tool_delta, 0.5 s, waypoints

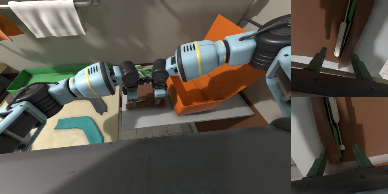R 63 482 306, 1 100 1, -14 -1 99, 60. L -66 483 293, 0 100 0, 13 0 -99, 60. Base. Head -6 57. Camera 1308, 0 84 54, 100 0 0

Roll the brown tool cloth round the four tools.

R499518494500500500500 L501482493 B500500500
